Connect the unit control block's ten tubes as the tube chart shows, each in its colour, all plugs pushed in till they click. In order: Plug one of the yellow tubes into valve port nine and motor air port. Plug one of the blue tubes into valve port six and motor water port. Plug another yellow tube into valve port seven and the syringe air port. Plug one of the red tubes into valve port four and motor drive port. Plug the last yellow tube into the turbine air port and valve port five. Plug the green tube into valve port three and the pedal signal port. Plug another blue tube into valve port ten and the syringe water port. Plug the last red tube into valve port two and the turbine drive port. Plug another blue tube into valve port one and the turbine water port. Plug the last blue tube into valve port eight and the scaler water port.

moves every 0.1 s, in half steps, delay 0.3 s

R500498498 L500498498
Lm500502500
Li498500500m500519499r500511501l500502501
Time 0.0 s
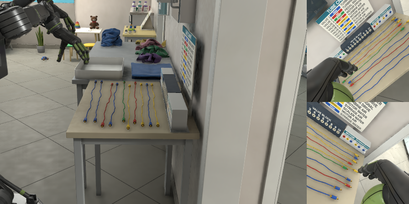C519 R415577604500600500600500494096t515488623i521606624m504606625r487607622l472604602e387530529 L383560683500600500400500506096t515512623i521394624m504394625r487393622l472396602e304544726

Li496500500m500544485r500542494l502524507
Li495500500m501554462r502563467l506554496
Lm502540457r503549448l507560468
Li498500500m502516470l505537455
Lm501504488r501503481l501510466
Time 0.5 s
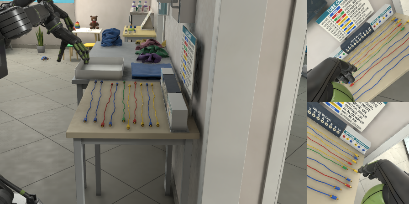C519 R415577604500600499600500494096t515488623i521606624m504606625r487607622l472604602e387530529 L383560683500600499400500506085t515512623i518395624m504429616r487425619l473412608e304544727

Lm500501494l500500486
Lm500500496r500500498l500498495
Rm500498500 Lm500500497r500499496l500499497
Ri498500500m500481499r500489501l500498501
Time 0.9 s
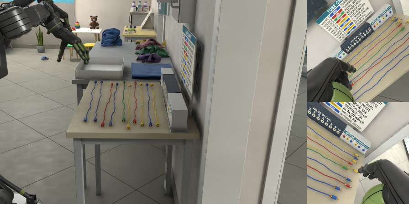C519 R415577604500600500600500494096t515488623i521606624m504606625r487607622l472604602e387530529 L383560683500600499400500506072t515512623i515395624m506456578r490460571l478462564e304544727

Ri496500500m500456485r500458494l502476507 Lr500500498
Ri495500500m502446462r502437467l506446496 Lr500500499
Rm502460457r503451448l507440468
Ri498500500m502484470l505463455
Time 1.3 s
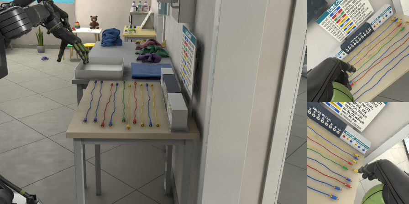C519 R415577604500600500600500494096t515488623i520606624m504593625r487599622l472602604e387530529 L383560683500600499400500506072t515512623i515394624m506457575r490460567l478461560e304544727

Rl501490466
Rm500499494l500500486
Rt500501500i500499500m500500496r500500495l500501494 Lt500499500i500501500
R502502498t500512501i500489501m500500497 L502500498t500488501i500511501
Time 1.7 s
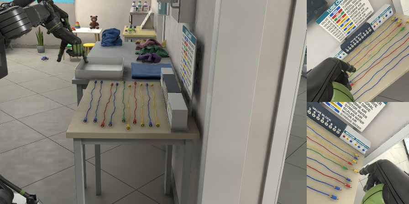C519 R415577604500600500600500494071t515488623i516605624m506544580r490540572l479537570e387530529 L383560683500600499400500506072t515512623i515394624m506457575r490460566l478461560e304544727

R508508499t500515501i500487501 L508506497t500488501i500513501
R508508499t500513499i500485495 L508508497t500487499i500515495
R504504497t500511493i500486487 Lt500489493i500514487
Rt501513484i501487483 Lt500487485i500513483
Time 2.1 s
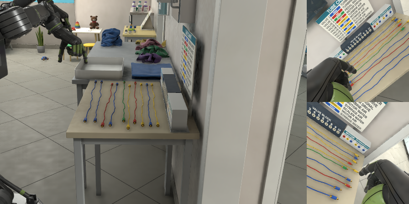C519 R415578604500600500600500494060t515495624i515598625m506544575r490540567l479539560e387530529 L384560683500600499400500505061t515505624i515402625m506457575r490460566l478461560e304544727

Rt501510485i501490489 Lt501489485i501510489
Rt501510489i501490495 Lt501489489i501510495
Rt501510496i501490499 Lt501488495i501510499
Rt501513499i501488500 Lt501488498i501512500
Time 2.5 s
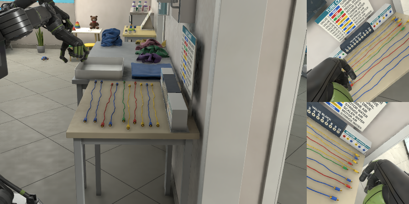C519 R416579604500600500600500494032t516513613i516578610m506544575r490540566l479539560e388531529 L385561683500600499400500506033t516488614i516422610m506457575r490460566l478461560e305544727

R497496496i501495500 L499496496t501491500i501505500
Ri500495500 Li501505500
Rt500504500 L499496496t500496500
R500498498t500496499i501495499m500500499l500500499 Lt499504499i500504499m500500499r500500499l501500499
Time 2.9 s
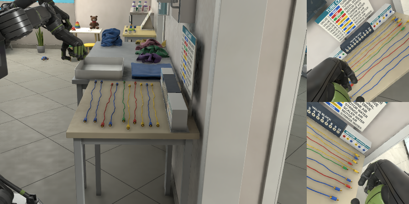C519 R416579604500600500600500494013t517526607i517565608m506544574r490540566l479539560e388531529 L385561683500600499400500506013t517474606i517435608m506457575r490460566l478461560e305544727

Rt500505496i502489495m500500497r500500498l501501498 Lt501495496i502511495m500500497r500500497l501500497
Rt500501499i500498499m500500501r500501500l501500500 Lt500499499i500502499m500499500r500501500l501500500
Rt501508497i501495497m500500499r500501498l500500499 Lt501492497i501506497m500500499r500500499l500500499 B504505501
Rt500500502i499506503m500500502r500500501l500500501 Lt500500502i499494503m500500502r500500502l500500501 B509514503
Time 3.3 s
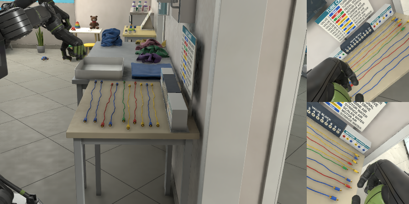C519 R416578604500600500600500494008t518529606i518561607m506544574r490540566l478539559e388531529 L385561683500600499400500506009t517471606i518439607m506457574r490460566l479461559e306544727

Rl500500501 Ll500500501 B515523505
Lr500500501 B521531507
B527539509
Rt500499500 B531545510
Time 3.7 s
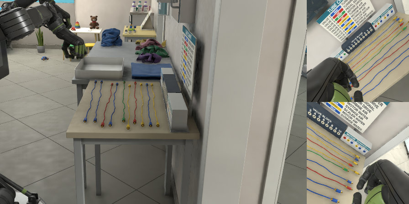C519 R418578607500600500600500494002t518534605i519559607m506543574r490540565l479539559e390531532 L386560686500600500400500505002t518466605i519442606m506457574r490460566l479461559e307544729

B533549511
B535553512
B536555512
B537555512
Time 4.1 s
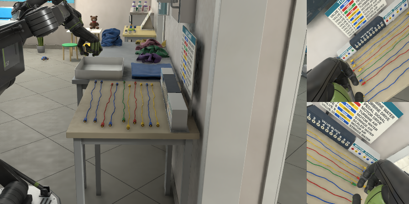C519 R432578628500600500600500497005t518532606i518562608m506543574r490540566l479539560e404531550 L397561706500600500400500502005t518468606i518438608m506457574r490460566l479461560e315544745

B536553512
B534550511
B530546510
B527540509
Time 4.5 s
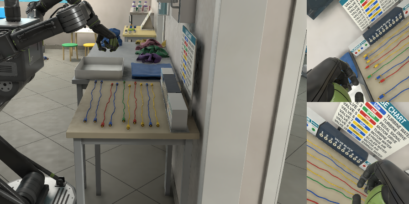C519 R448578657500600499600500501005t518532606i518562608m506543574r490540566l479539560e422531576 L411561733500600499400500498005t518468606i518438608m506457574r490460566l479461560e327544768

B522533507
B517525505
B511516504
B505507502
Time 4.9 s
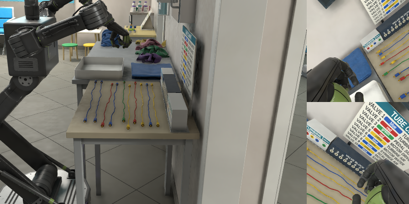C519 R460579679500600499600500504005t518532606i518562608m506543574r490540566l479539560e438531599 L421561754500600499400500496005t518468606i518438608m506457574r490460566l479461560e337544788

hold
hold
hold
hold
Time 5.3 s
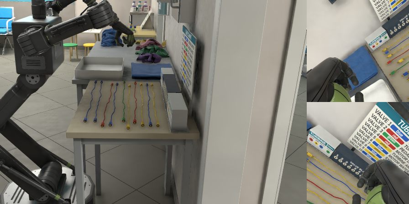C519 R464579686500600499600500505005t518532606i518562608m506543574r490540566l479539560e443531607 L424561761500600499400500495005t518468606i518438608m506457574r490460566l479461560e340544796

hold
hold
hold
hold
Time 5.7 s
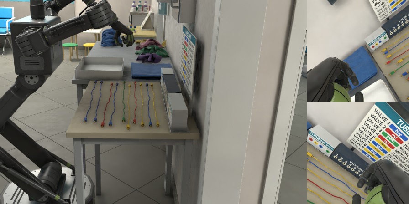C519 R463578686500600500600500505005t518532606i518562608m506543574r490540566l479539560e443531608 L423561760500600499400500495005t518468606i518438608m506457574r490460566l479461560e340544796

R498496498 L499494496
R498486498e501488504 L500486498e498488500
R500470498e500472502 L500472500e496472499
R500458498e500458502 L500456498e498460500
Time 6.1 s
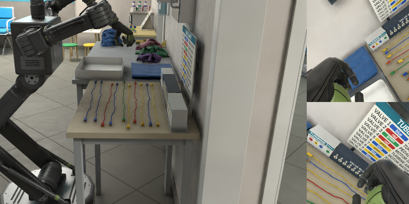C519 R463578686500600500600500505005t518532606i518562608m506543574r490540566l479539560e443531608 L423561760500600500400500495005t518468606i518438608m506457574r490460566l479461560e340544796

R500448498e498452502 L499446496e504456501
R500446498e498452502 L499444496e504456501
R500454498e500458502 L499454496e500458500
R498458498e500458502 L498458498e498460498
